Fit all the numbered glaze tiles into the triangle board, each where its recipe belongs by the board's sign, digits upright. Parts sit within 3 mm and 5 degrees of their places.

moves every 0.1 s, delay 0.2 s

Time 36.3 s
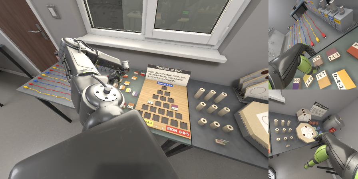C549 R609529247500600500589500546096t515488623i521606624m504606625r487607622l472604602e593511166 L455639391498600500596502471047t516485624i524423625m507422625r490460566l479461559e431548347 E563549

L500507499
L500504499t499495500i500505500m500505500
hold
Lt500495500i500505500m500505500
Lt500499500i499500500m500501500
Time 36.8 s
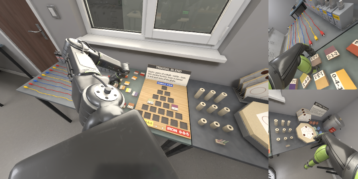C549 R609529247500600500589501546096t515488623i521606624m504606625r487607622l472604602e592511166 L455644391498600500596502471045t515484624i524424625m507424625r490460566l479461559e433549348 E563549

Lt501493499i499503499m499503499r500500499l500500499
Lt501486498i499506499m499506498r500500497l500500497
L500497499t501483497i499508499m500508498
L500491499r500500497l501499497
L501483498t501483496i499510498m500509497r500500497
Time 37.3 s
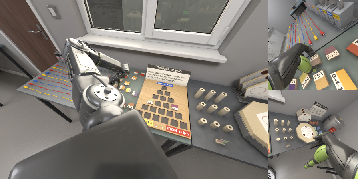C549 R609529247500600500589501546096t515488623i521606624m504606625r487607622l472604602e592511166 L455644391498600500596502471038t515480624i523427625m506427625r490460565l479461558e433549349 E563549

L508479494501496500500l501499498
L518477489501491500500r500500497l500500498
L531480482500484500500m500509498l500500498
L541484476500478500500i500509498r500499497l500500498
L550490472500474500500
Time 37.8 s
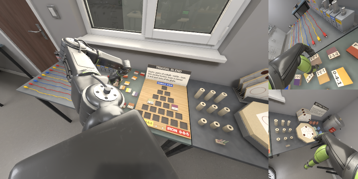C549 R609529247500600500589500546096t515488623i521606624m504606625r487607622l472604602e593511166 L459636389498600501597502477037t515480624i523428625m506428625r490460560l479460554e432548348 E563549

L553495469499472500500
L555498468499471500500r500499499l500499499
L555499468500471499500
L554499468500471499500
L554499468499470500500r499499499l500499499
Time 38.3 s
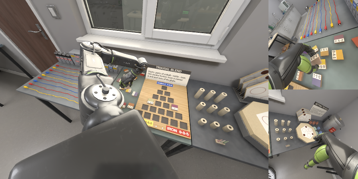C549 R609529247500600500589501546096t515488623i521606624m504606625r487607622l472604602e592511166 L484632374498600500597502524037t515480624i524428625m507428625r490459557l479459552e447555356 E563549

L554499468499470500500e538509507
L555499468500471499500
L555499468501471499500
L553502468500471499500
L547505471500474499500
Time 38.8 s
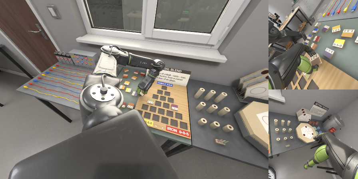C549 R609529247500600499589501546096t515488623i521606624m504606625r487607622l472604602e592511166 L514632358498600499571502571037t515480624i524428625m507428625r490458556l478458551e467561360 E563549

L540507476500478499500
L530508482500483499500
L520507488500489499500
L510504494500494499500
L503502497
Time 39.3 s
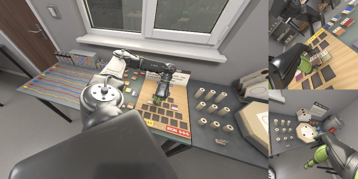C549 R609529248500600500589501546096t515488623i521606624m504606625r487607622l472604602e592511166 L537635344498600499535502594037t515480624i524428625m507428625r490458556l478458551e480566360 E563549

L500500499
L500499499
hold
hold
hold
hold
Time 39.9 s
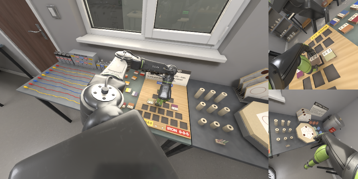C549 R609529247500600500589501546096t515488623i521606624m504606625r487607622l472604602e592511166 L540636343499600498530502596037t515480624i524428625m507428625r490458556l478458551e481567359 E563549

hold
hold
hold
L499499499
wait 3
L499502500500498500500
L499505501500497500500
L499506500
L499506499
L499505499
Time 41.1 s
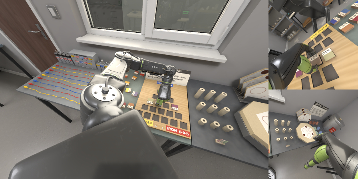C549 R609529247500600500589501546096t515488623i521606624m504606625r487607622l472604602e592511166 L539638343499600498527502596037t515480624i524428625m507428625r490458556l478458551e481568359 E563549

L500504499
L500502499
hold
Lt503482496m499509497r500499500
hold
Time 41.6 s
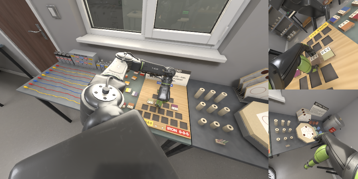C549 R609529247500600500589501546096t515488623i521606624m504606625r487607622l472604602e592511166 L539641343499600498527502596037t515480624i524428625m507428625r490458556l478458551e481569359 E563549

hold
Lt501491499i499504500m500504499
Lt499500500i500501500m501500500r500501500
Lt500502500i500498500m500498500
Lt500504500i500496500m500496500
Li500496500m500496500
hold
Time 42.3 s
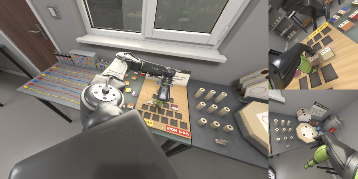C549 R609529247500600500589501546096t515488623i521606624m504606625r487607622l472604602e592511166 L539641343499600498527502596041t514482624i524426625m507426626r490458556l478458551e481569359 E563549

Lt500502500
hold
L500495499t501502500
L500489499
L494484500500496500500t501500500r500501502l500501501
L485482503500490500500t500499500i500499500r500501506l501502505
